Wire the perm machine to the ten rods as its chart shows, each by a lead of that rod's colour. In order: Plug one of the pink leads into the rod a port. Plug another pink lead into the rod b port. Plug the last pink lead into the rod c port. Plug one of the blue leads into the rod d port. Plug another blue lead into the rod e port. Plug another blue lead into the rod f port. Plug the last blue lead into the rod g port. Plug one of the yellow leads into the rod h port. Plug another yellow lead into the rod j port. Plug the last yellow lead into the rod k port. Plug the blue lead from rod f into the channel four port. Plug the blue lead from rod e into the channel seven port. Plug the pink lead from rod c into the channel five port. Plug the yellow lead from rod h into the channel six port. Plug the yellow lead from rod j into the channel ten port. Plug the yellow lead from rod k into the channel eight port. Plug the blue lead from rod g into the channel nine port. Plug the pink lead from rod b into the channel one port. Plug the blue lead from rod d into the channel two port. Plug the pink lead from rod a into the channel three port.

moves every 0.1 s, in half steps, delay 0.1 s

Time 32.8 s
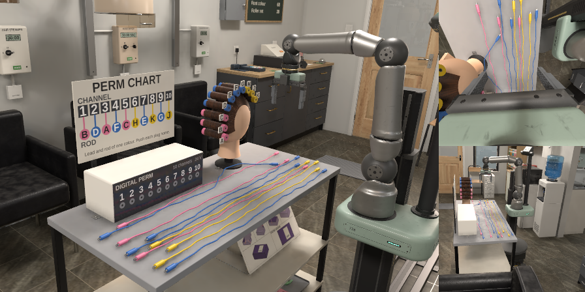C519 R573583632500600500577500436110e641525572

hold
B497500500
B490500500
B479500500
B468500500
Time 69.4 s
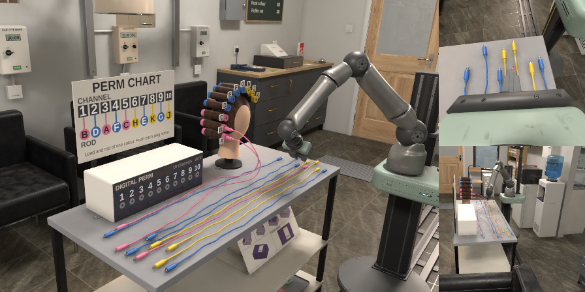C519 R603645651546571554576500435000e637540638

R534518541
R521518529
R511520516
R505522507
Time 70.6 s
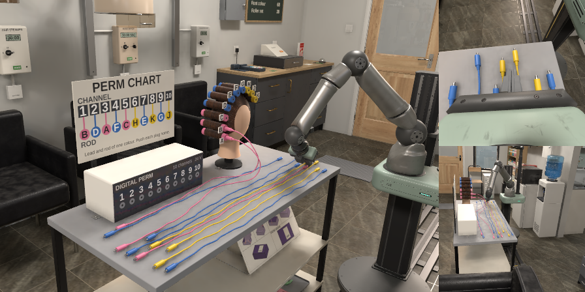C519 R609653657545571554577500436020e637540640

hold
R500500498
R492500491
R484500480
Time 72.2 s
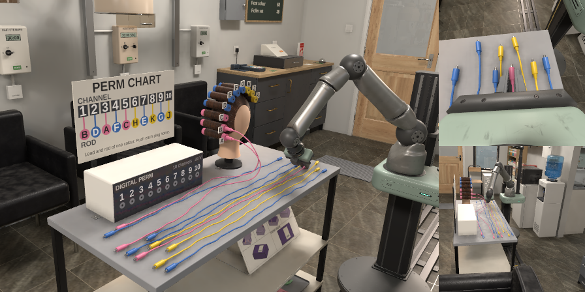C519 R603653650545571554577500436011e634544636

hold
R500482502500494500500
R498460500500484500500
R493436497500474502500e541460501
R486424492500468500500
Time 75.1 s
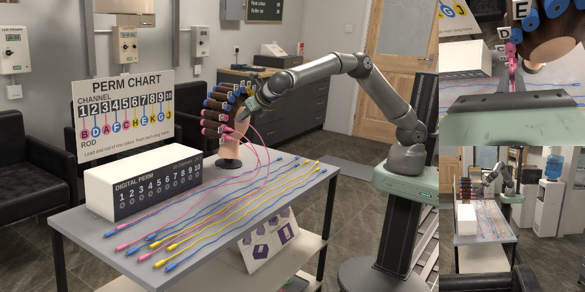C519 R526594614445570545564500577011e637541630

hold
hold
hold
R490500510
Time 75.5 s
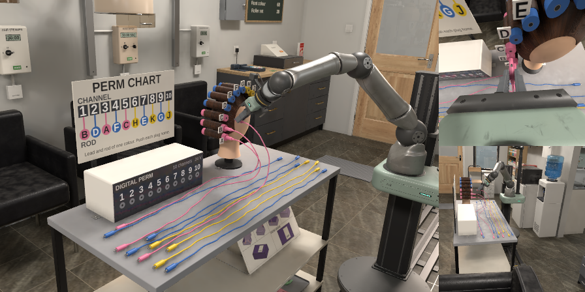C519 R526594614445570545564500577011e637541630

R479500520498500498500
R474502525
R476500523
R480500516
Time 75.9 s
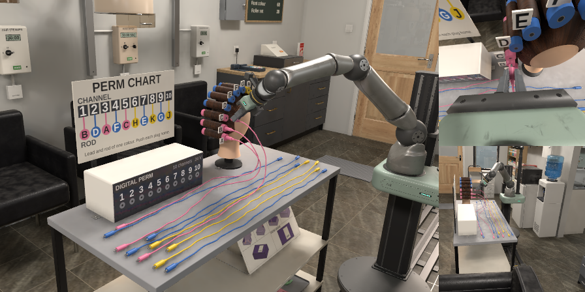C519 R521595619446571545564500577011e634544631

R484500513
R488498510
R488500510
R484498515
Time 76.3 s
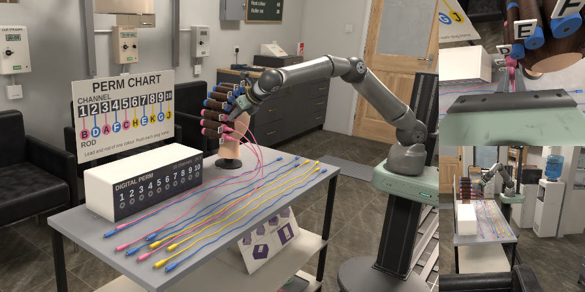C519 R518595621446572544564500577011e632546631

R482498515
hold
hold
R498498502
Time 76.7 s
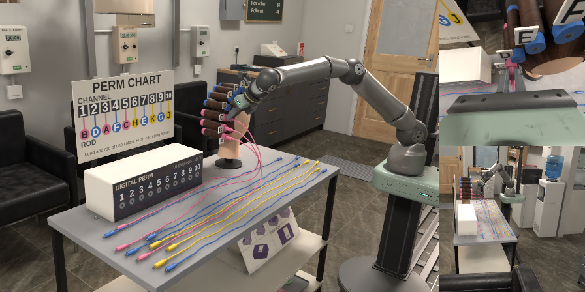C519 R517595622447572544564500577011e631547632

R504498499
R506498497
R506498499
hold
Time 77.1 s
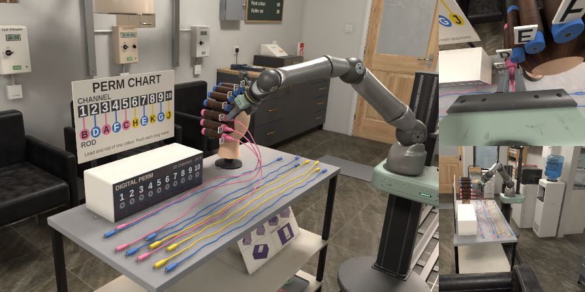C519 R517595622445571544564501577011e632546632

hold
R506498499500502500511
hold
hold
hold
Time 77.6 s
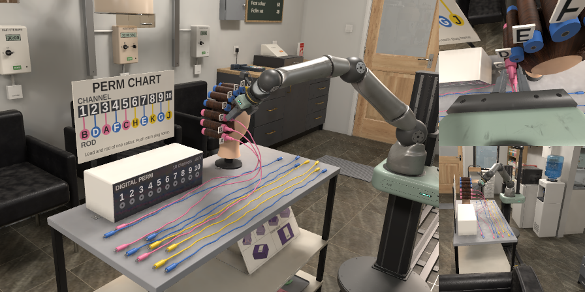C519 R518594621445571545564501577022e632546632

R505494495
R516478485
R535466482500504500500
R556458486500512500500
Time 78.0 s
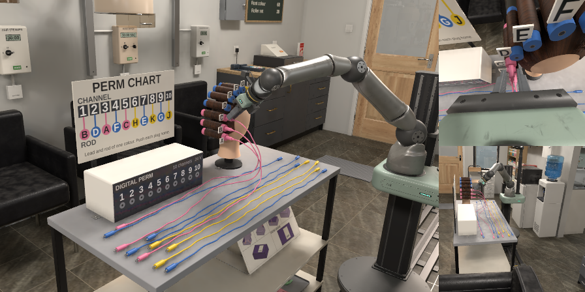C519 R522590619446571545565501576022e635543631

R565468501500522500500
R565490521502532498500
R557514535502538498500e511490502
R547530538500538500500
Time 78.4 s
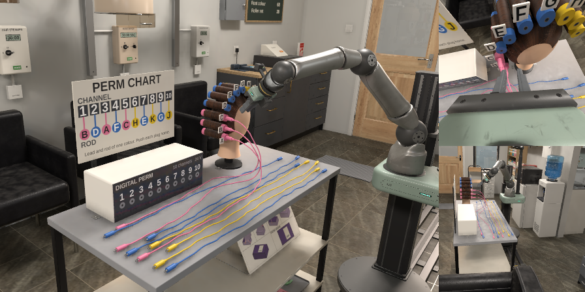C519 R534587621455571555578500563022e641537630

R540542542500538500500
R538550540500540498500
R536554540500540498500
R534556541500538498500
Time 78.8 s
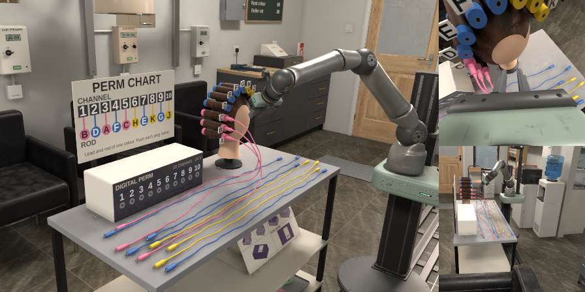C519 R543596630473571565593500538022e639539630

R533554539500536500500
R531554539500538500500
R533554539500538498500
R532556541500538498500
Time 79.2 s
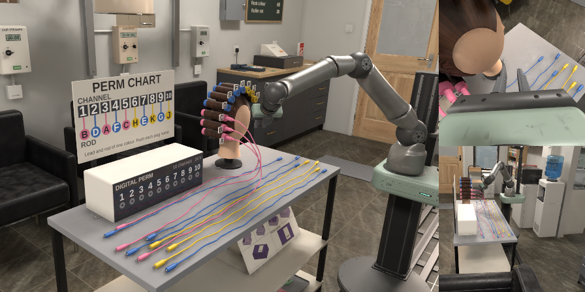C519 R551610640496571570600500506022e635543631

R533554539500538500500
R533554539500538500500
R533554537500536500500e477526520
R533554539500536498500
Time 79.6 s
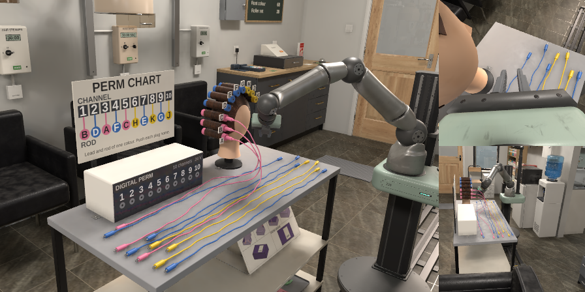C519 R558621648513571569598500481022e630548634

R531554539500538498500
R531554537500538500500
R533554537500536500500
R533550535500534500500
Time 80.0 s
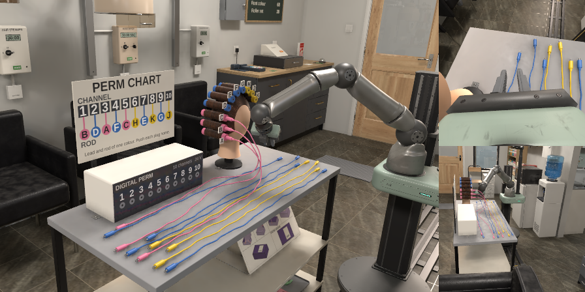C519 R565633656533571562589500454022e625554638

R526542530500530500500
R518530521500522500500
R511518514500514500500
R505508505
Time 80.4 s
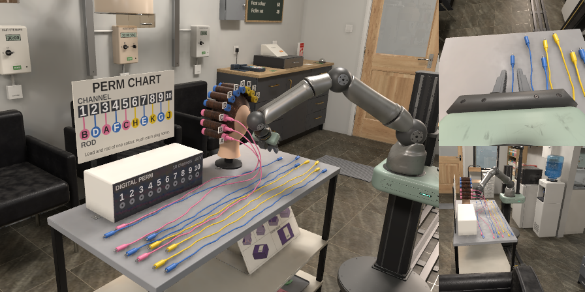C519 R570641662545571555578500437022e623558642

hold
hold
hold
R508506511
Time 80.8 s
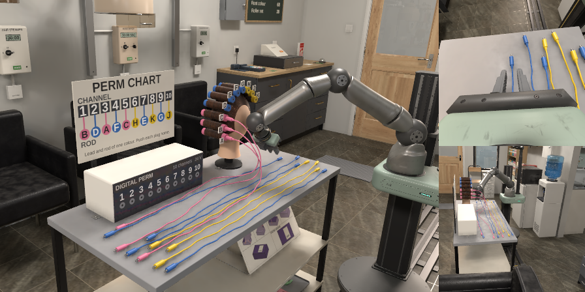C519 R570642662545571554577500436022e623558642

R518514523
R526520534
R531522537
R528524534
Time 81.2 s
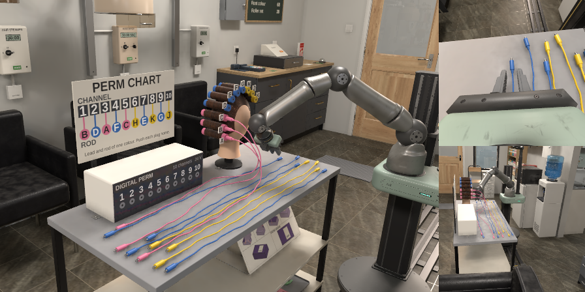C519 R575645668545571554577500436022e625555645

R521524525500500498500e501500520
R511520514
R505518507
R502518502
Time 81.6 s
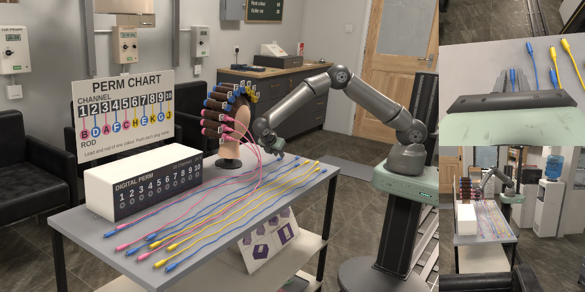C519 R579650673546571554577499436022e625556648

R500516502
R500510500
hold
hold
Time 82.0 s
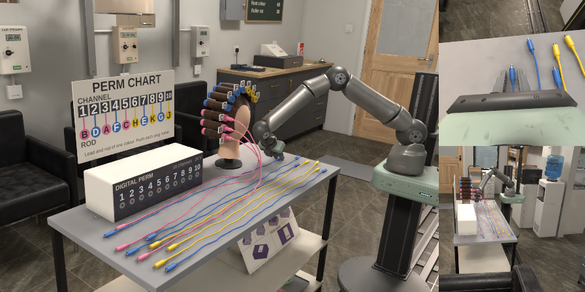C519 R579653673546571554577499436022e624557648

R500498500500500500478
hold
hold
hold
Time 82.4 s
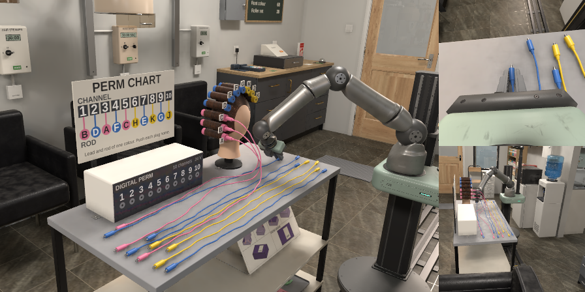C519 R579653673546571554577499436011e624557648

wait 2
R500480500500492500500
R498458500500484500500
R497434496500476502500
R493418493500468500500
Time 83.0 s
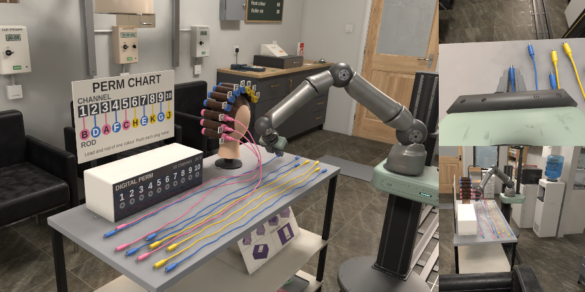C519 R578644673539571559584500445011e629550647

R487412482500464500500
R479418471500462500500
R472426458502462500500
R464436445502462500500e525474481
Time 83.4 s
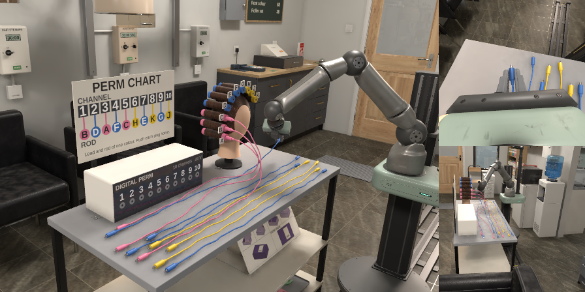C519 R574626666521571568596500471012e639539642

R456442435500462500500
R453446429500464500500
R452448423500462500500
R450448425500462500500
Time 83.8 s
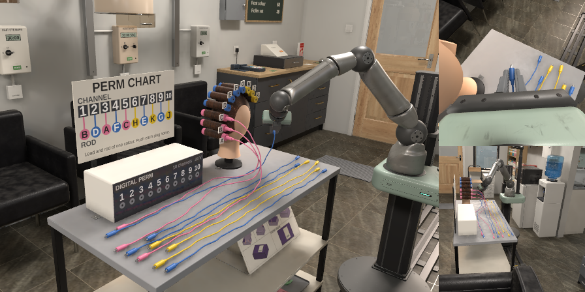C519 R564613651501571571600499500012e642536637

R450448425500462500500
R450450424500462500500
R452450423500462500500
R452448425500462502500e502500487
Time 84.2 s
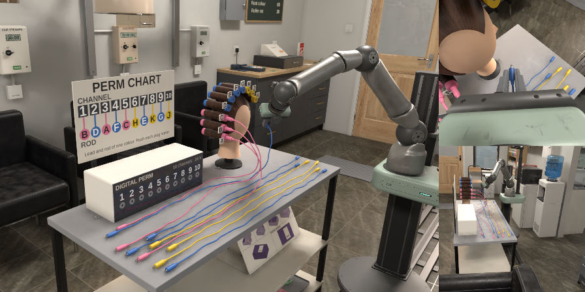C519 R553602634480571568596499529012e643535631

R450448425498462502500
R451448427498462500500
R451450429500462500500
R447456440500462500500
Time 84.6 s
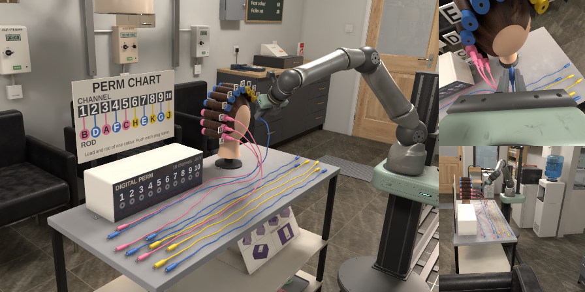C519 R542590618462571559584499555012e642536628

R442468470500462502500
R441480500500466502500
R451490519498474500500
R463498523498480500500
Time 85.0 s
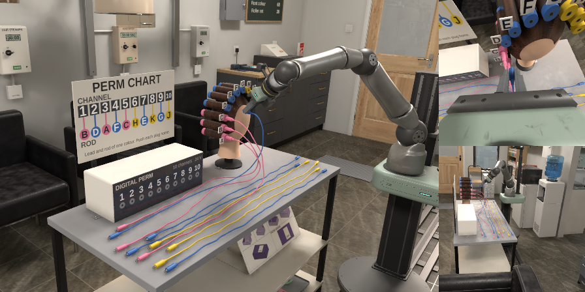C519 R530585615448571548567499574012e640538630

R481498518
hold
hold
hold
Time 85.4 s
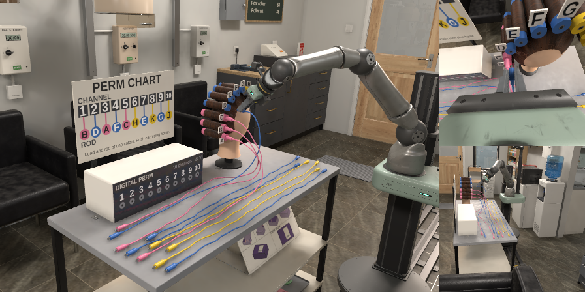C519 R528585617446571545564500577012e640538632

R486500513
R470500526502500502500
R468502528
R477502520
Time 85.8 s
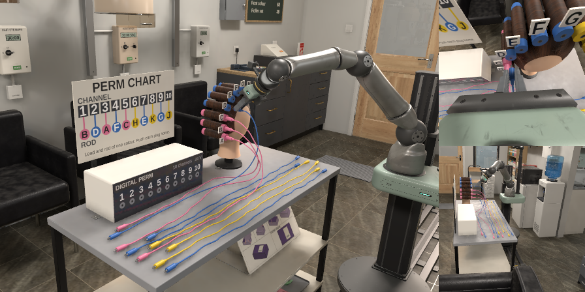C519 R523585621446570546564500577012e637540632

R482500515
R484500513
R484498515500500500500
R482500515
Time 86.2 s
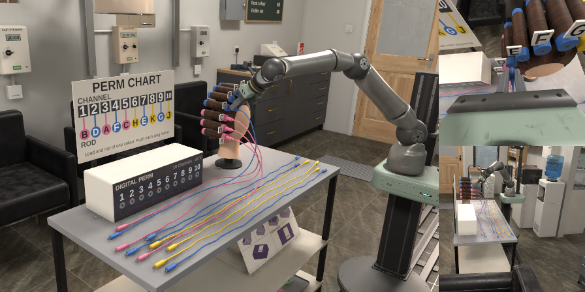C519 R520585624446571545564500577012e635543633

R484500513
hold
R498500502
R504500497e505494507
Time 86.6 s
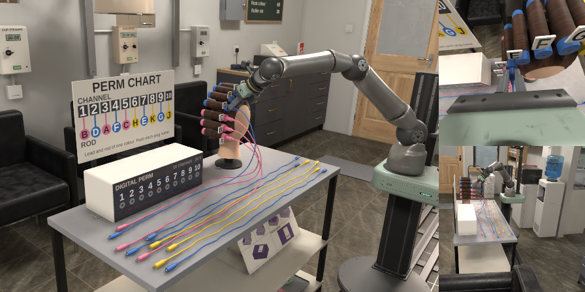C519 R519585624446571545564500577012e634543633

R506500497
hold
hold
R506500497500500498510
hold
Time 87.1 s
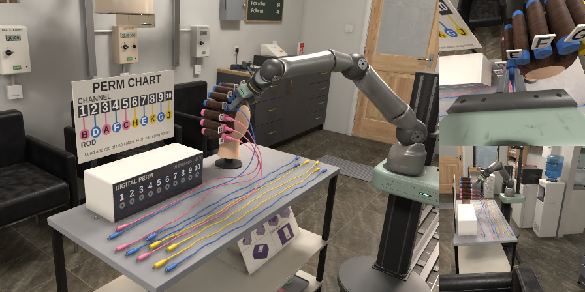C519 R519585624445570545563500577012e635543634

R504498497
hold
R507492495
R518478485
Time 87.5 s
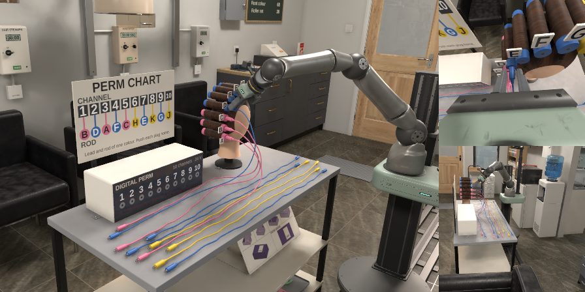C519 R520585624445571545563500577022e635542634

R538466483500506500500
R561458489500514500500
R576472507500522500500
R578502529500532500500
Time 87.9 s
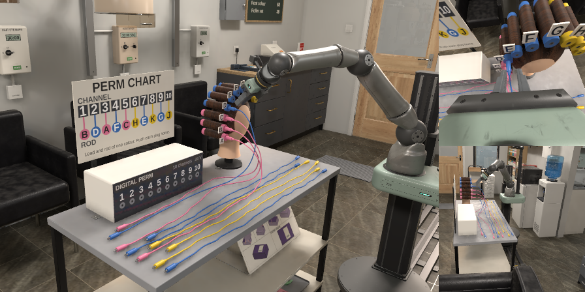C519 R530577621448570549569500573022e643535632

R571532544500538500500
R565550547500538500500
R561560546500538498500
R559566546500540498500
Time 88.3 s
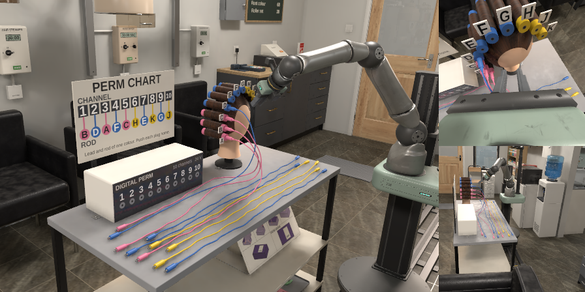C519 R546585631463570561586501551022e648531633

R557568545500540500500e495504509
R556568543500538500500e492506512
R557570545500538498500
R557570545500538498500
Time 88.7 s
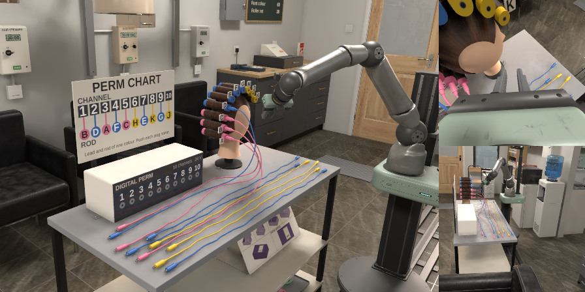C519 R558600640482570569597501524022e647531635

R557568545500538500500
R557568545500538500500
R558568543500538498500
R556568543500538498500
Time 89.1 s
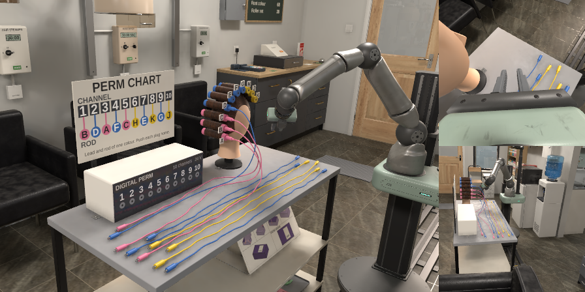C519 R571615651503570571600501495022e644533637

R556568543500538500500
R556566543498538500500
R556566541498536500500e481518528
R552564540500536500500
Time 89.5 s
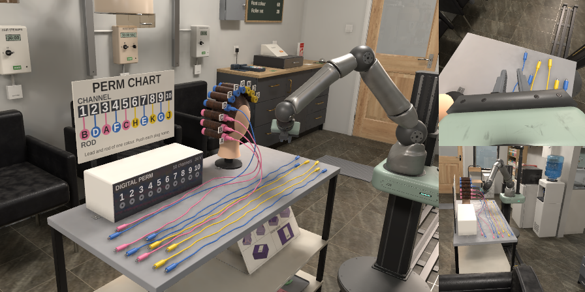C519 R584630660523571567594500467022e640537641

R545554535500530500500
R533538525500522500500
R521522515500514500500
hold
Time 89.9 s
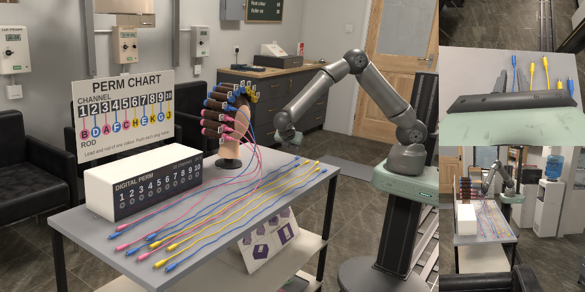C519 R592641667536570561585501448022e638540644

R502502500
hold
hold
R506506513
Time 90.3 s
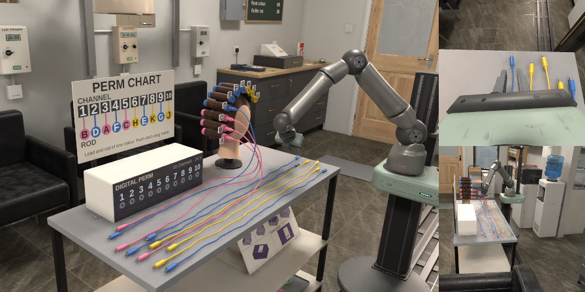C519 R593641667537570561585501447022e637540645

R515514526
R523520537498500498500
R525524538
R520526535
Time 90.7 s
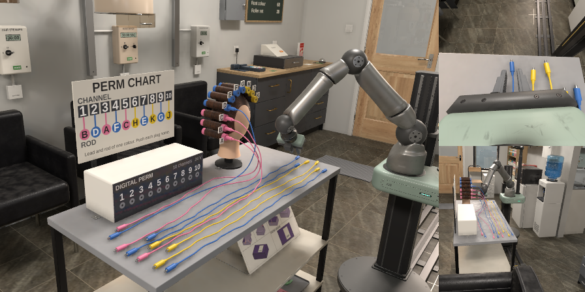C519 R597646674538571560585500447022e638540648

R517524525
R511522516
R506518509
R501518504
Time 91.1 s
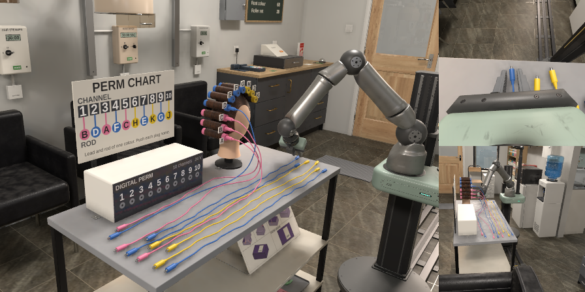C519 R600651678538571560585500447022e637541649

R500516502
hold
hold
R500500500500498500478
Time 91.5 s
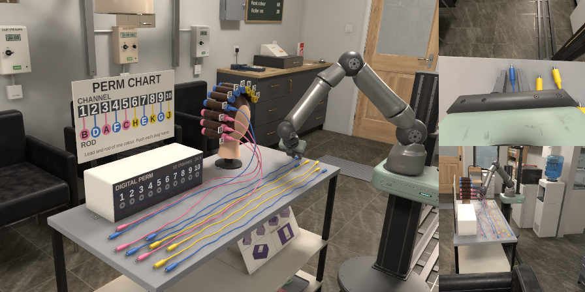C519 R600653678538571560585500447022e636542649

hold
hold
hold
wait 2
R500480500500494500500
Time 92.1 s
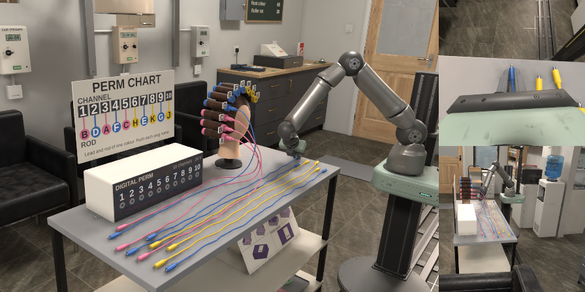C519 R600653678537571560585500448011e636542649

R500456500500488500500
R498426498498478500500e552452497
R491408494500470500500e568442494
R483400483500466500500
